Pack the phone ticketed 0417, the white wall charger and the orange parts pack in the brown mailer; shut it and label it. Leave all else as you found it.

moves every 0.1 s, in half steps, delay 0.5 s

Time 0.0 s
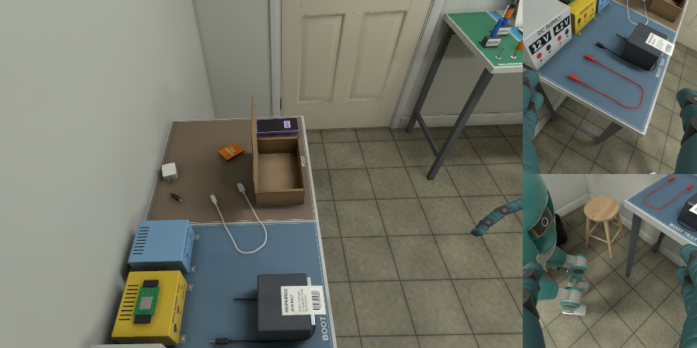C550 R615632313447555435423501564126t500425646i512574647m488574647e694657344 L505634225474556579589483542126t500575645i512426647m488426647e526653125

hold
B501499500
B503497501
B506494502
B509491503
B513488503
B516485504
B518482505
B521479506
B523477507
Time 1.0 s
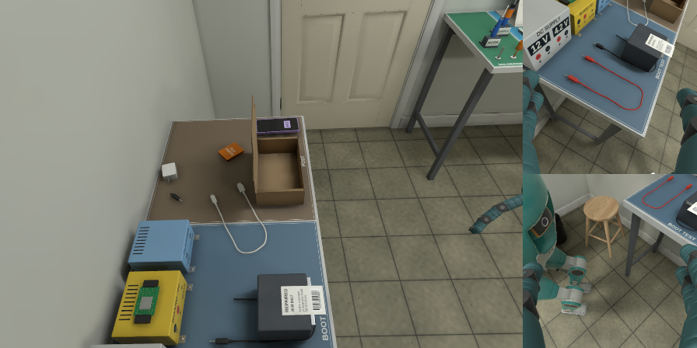C550 R615632316448555435423501563126t500425646i512574647m488574647e694657347 L505634227473556579589483542126t500575645i512426647m488426647e527653128

B526475508
B528473508
B531470508
B533468509
B534467510
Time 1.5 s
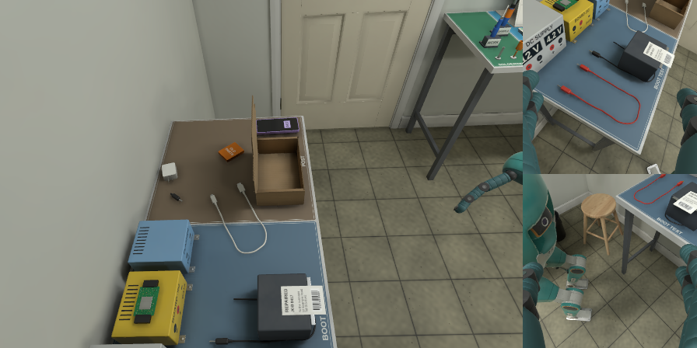C550 R612632330449555434421501562126t500425646i512574647m488574647e690657363 L504634239472556578588483544126t500575645i512426647m488426647e528653140

B536466510
B537464510
B538463511
B539462511
B540462511
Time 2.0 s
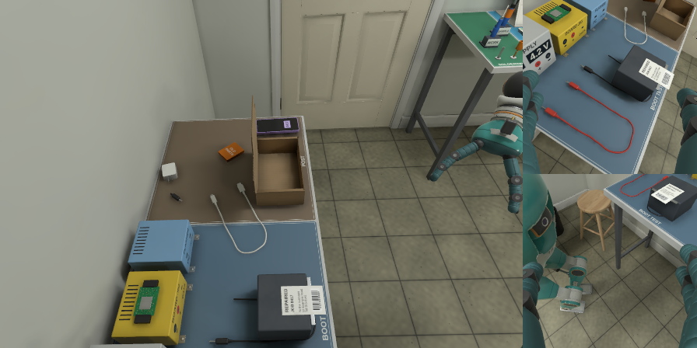C550 R607632353451555432419501559126t500425646i512574647m488574647e684657388 L502634259469556577587483547126t500575645i512426647m488426647e529653160

B540461511
B540461512
B540461512
B540462511
B540462511
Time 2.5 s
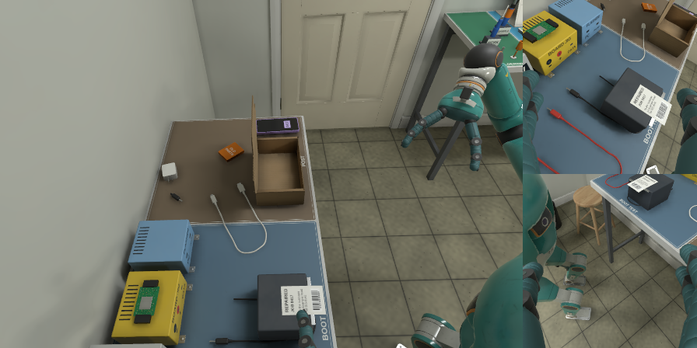C550 R599632381454555430417501556126t500425646i512574647m488574647e675657419 L498634282466556576585483550126t500575645i512426647m488426647e529653185

B539463511
B537464511
B536465510
B534467509
B533469509
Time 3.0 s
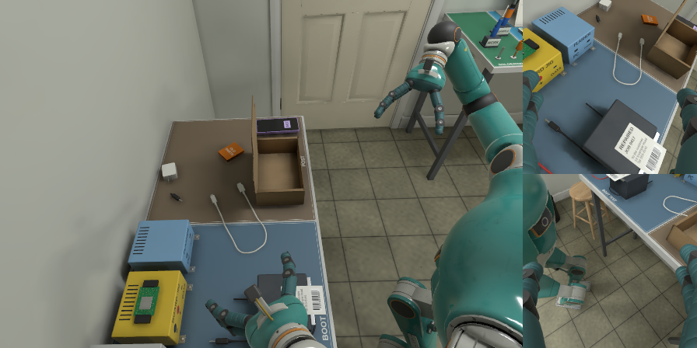C550 R590632409457555428415501552126t500425646i512574647m488574647e664657451 L493634306463556574583483554126t500575645i512426647m488426647e529653210

B531470509
B529472508
B526474507
B524477507
B521479507
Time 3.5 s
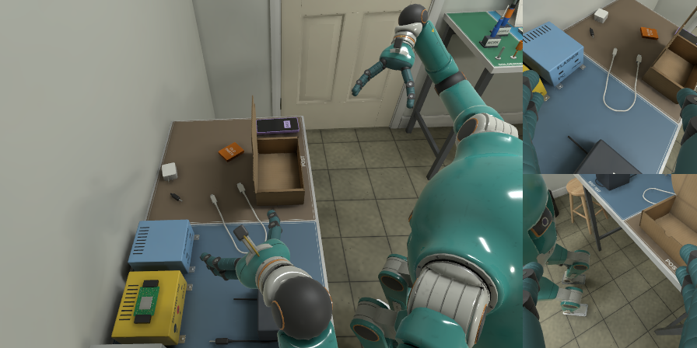C550 R581632434460555427413501549126t500425646i512574647m488574647e653657479 L488634328460556573580483557126t500575645i512426647m488426647e527653233

B518482505
B516484504
B513487504
B510490503
B507494502
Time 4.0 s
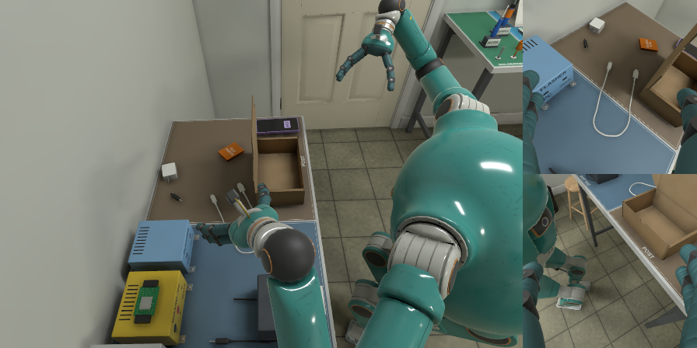C550 R573632452462555426411501546126t500425646i512574647m488574647e644657498 L484634343458556572579483559126t500575645i512426647m488426647e526653249

B504497501
hold
hold
hold
hold
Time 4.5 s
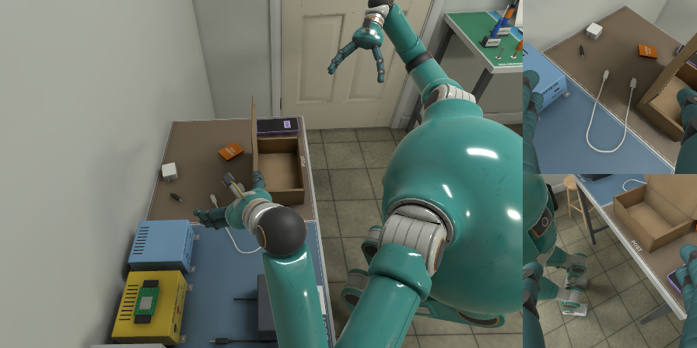C550 R570632460463555425411501545126t500425646i512574647m488574647e640657508 L482634350457556571578483560126t500575645i512426647m488426647e525653257

hold
Le494506506
Le486518512
Le477526521
Le473530526
Le475530525
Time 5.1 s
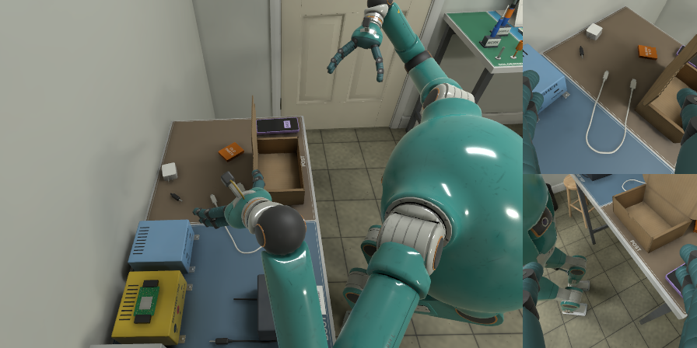C550 R570632460463555425411501545126t500425646i512574647m488574647e640657508 L482634350457556571578483560126t500575645i512426647m488426647e525653257

Le471528531
L499500498e471530534
Le472526536
Le473526535
Lt500497500i500503500m500503500e473524538
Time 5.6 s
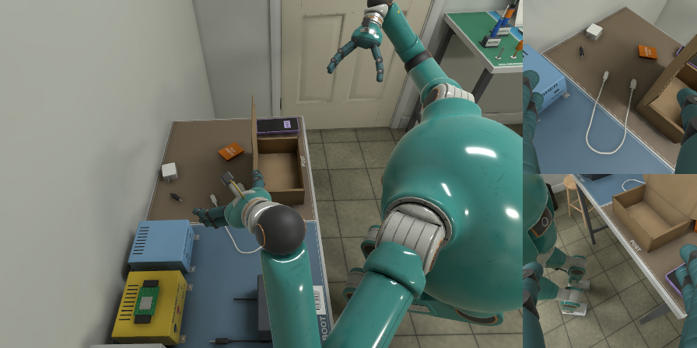C550 R570632460463555425411501545126t500425646i512574647m488574647e640657508 L482634350457556571578483560126t500575645i512426647m488426647e519659263

L493502508497500499500t500495500i500505500m500505500
L480506518496502500500t500495500i500505500m500505500
L462510532493506499500t500496500i500505500m500505500
L447514549487510498500i500501500m500501500
L437520561482514496500t500490503i500508502m500508502
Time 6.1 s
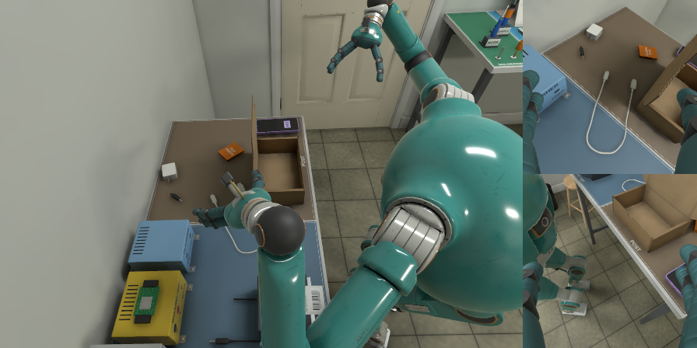C550 R570632460463555425411501545126t500425646i512574647m488574647e640657508 L482634350457556571578483560126t500575645i512426647m488426647e511667273

L438524565480516497500t500499500i500501500m500501500e468436522
L439526567480518497500t500492502i500508501m500508501e463442536
L441528568478518496500t500504498i500498499m500498499e456450553
L445530571478518496500t500498500i500502500m500502500e450468572
L447532574478518498500t500504498i500496499m500496499e449480587
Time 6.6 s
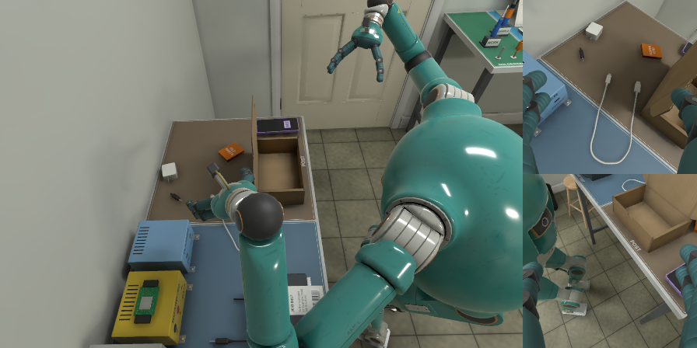C550 R570632460463555425411501545126t500425646i512574647m488574647e640657508 L472637359462562569581487557118t500568646i512433647m488433647e507657274

L449536575478518498500
L454536575478516498500
L458538577480516497500
L459540576482516496500
L461542575485512497500
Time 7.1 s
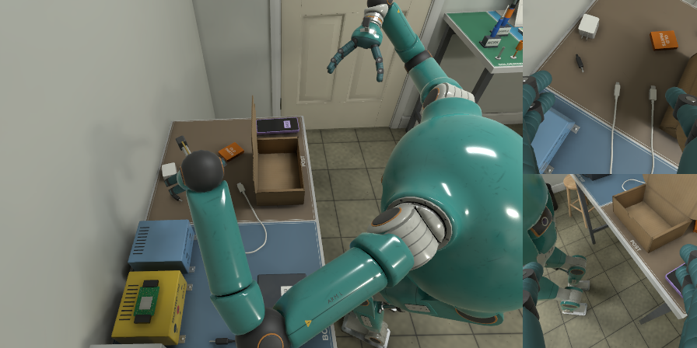C550 R570632460463555425411501545126t500425646i512574647m488574647e640657508 L457646377475577559589494545110t500565646i512437647m488437647e494646291

L464544576486510499500
L467544574488508499500
L471542572493506499500
L476534556
L485522535
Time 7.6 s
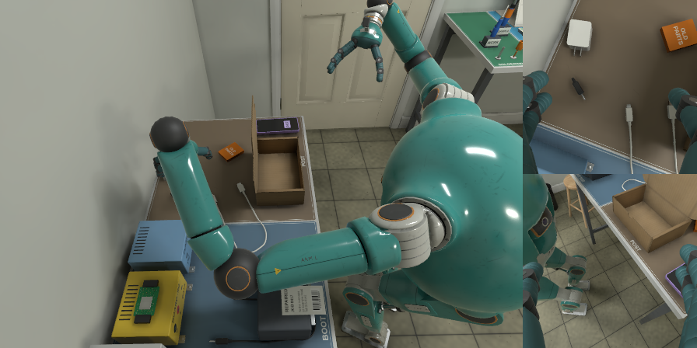C550 R570632460463555425411501545126t500425646i512574647m488574647e640657508 L445657397487588546595498531115t500567645i512434647m488434647e486645319

L493512517501500502500
hold
hold
hold
L490514503
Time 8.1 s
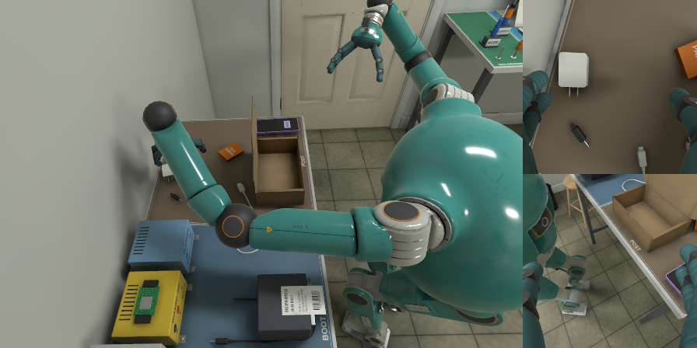C550 R570632460463555425411501545126t500425646i512574647m488574647e640657508 L437668415490591539597499525115t500567645i512434647m488434647e486643339

L482530505
L479548507
L476556506
L484558504
L494550501500498500500
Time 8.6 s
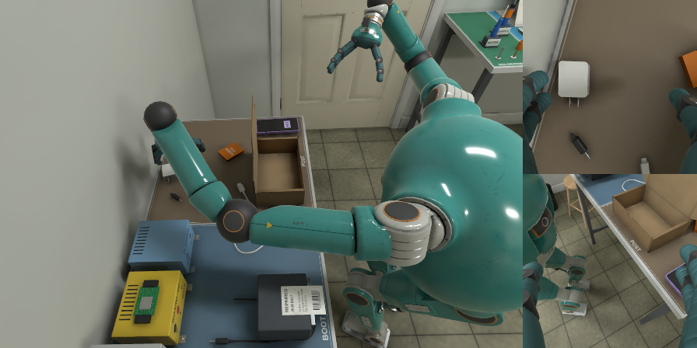C550 R570632460463555425411501545126t500425646i512574647m488574647e640658508 L436670416490591540597500525115t500567645i512434647m488434647e486644340

L499536498
L500522500
hold
L500502500
hold
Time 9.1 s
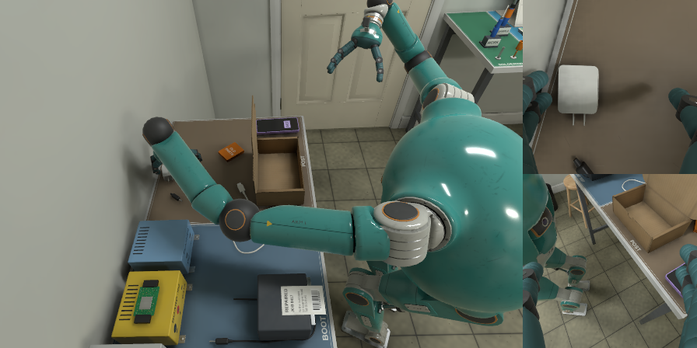C550 R570632460463555425411501545126t500425646i512574647m488574647e640658508 L431684417490591539597500525115t500567645i512434647m488434647e487649342

hold
Lt500494500i500504500m500504500
Lt500493500
Li500504500m500504500
Li500504500m500504500
Li500504500m500504500
Lt500499500i500504500m500504500
Lt500498500i500504500m500505500
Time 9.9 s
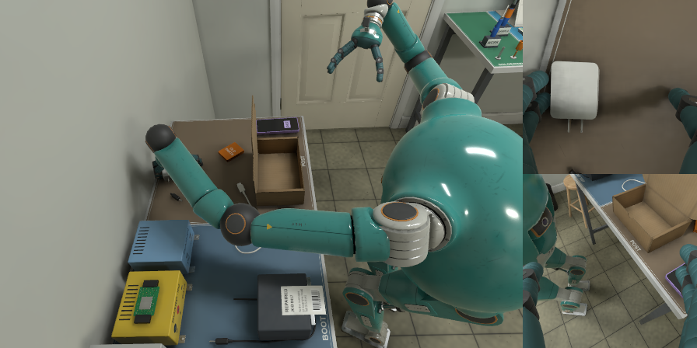C550 R570632460463555425411501545126t500425646i512574647m488574647e640658508 L431687417490591539597500526111t500564645i512436647m488436647e487650341

Lt500497500i500505500m500505500
Lt500497500m500505500
Lt500497500i500505500m500505500
Lt500497500i500505500m500505500
Lt500497500i500505500m500505500
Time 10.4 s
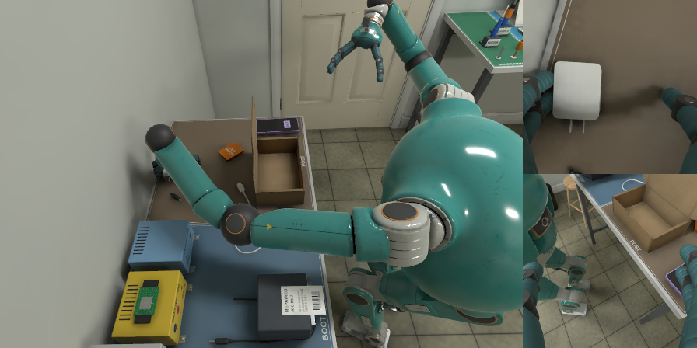C550 R570632460463555425411501545126t500425646i512574647m488574647e640658508 L431686417490591539597500526101t500559645i512442647m488441647e487650341

Lt500497500i500505500m500505500
Lt500497500i500505500m500505500
Lt500496500i500505500m500506500
Lt500496500i500505500m500506500
Lt500496500i500505500m500505500
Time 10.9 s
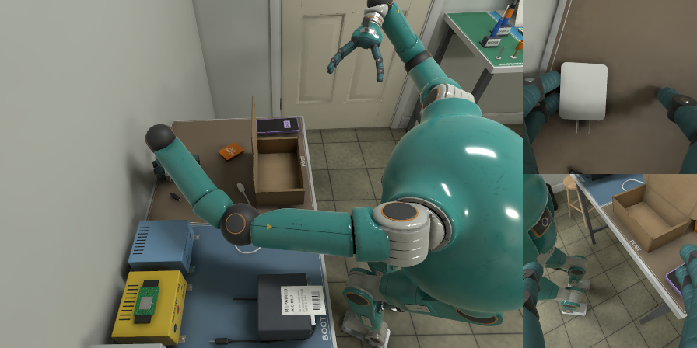C550 R570632460463555425411501545126t500425646i512574647m488574647e640658508 L431686417490591539597500526090t500555645i512448647m488448646e487650341

Lt500496500i500505500m500505500
Lt500496500i500505500m500505500
Lt500496500i500505500m500505500
Lt500496500i500505500m500505500
Lt500496500i500505500m500505500
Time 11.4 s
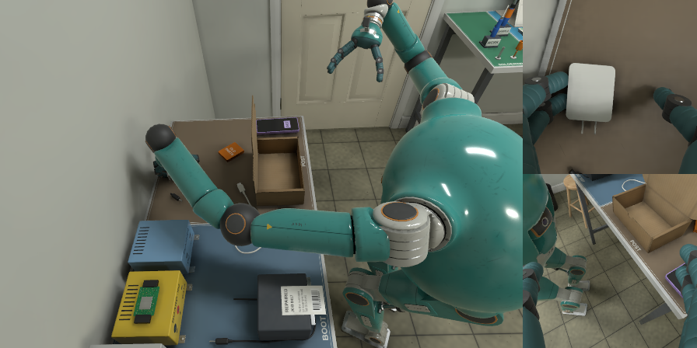C550 R570632460463555425411501545126t500425646i512574647m488574647e640658508 L431686417490591539597500526078t500550645i512455647m488454646e487650341

Lt500495500i500505500m500505500
Lt500495500i500505500m500505500
Lt500495500i500505500m500505500
Lt500495500i500505500m500505500
Lt500495500i500505500m500505500
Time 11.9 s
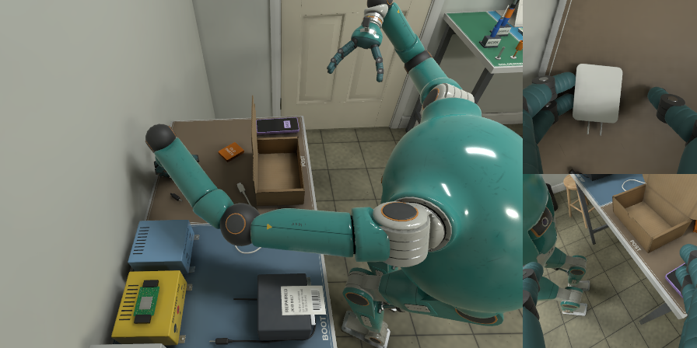C550 R570632460463555425411501545126t500425646i512574647m488574647e640658508 L431686417490591539597500526067t500545645i512462647m488460646e487650341

Lt500495500i500505500m500505500
Lt500495500i500505500m500505500
Lt500495500i500505500m500505500
Lt500495500i500505500m500505500
Lt500495500i500505500m500505500
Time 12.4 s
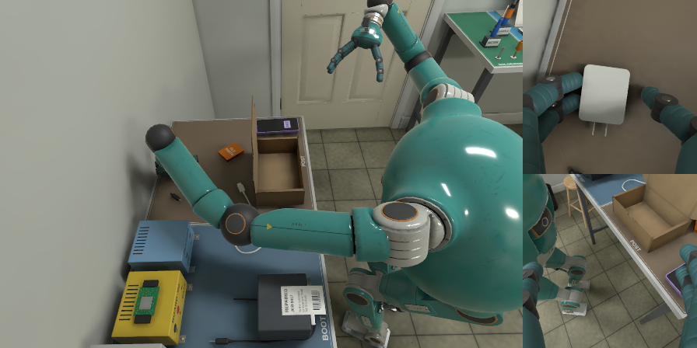C550 R570632460463555425411501545126t500425646i512574647m488574647e640658508 L431686417490591539597500526054t500538645i512468647m488466646e487650341

Lt500495500i500505500m500505500
Lt500498500i500502500m500501500
Lt500494498i500505498m500504499
Lt500489497i500508497m500507498
Lt500487497i500510497m500509498
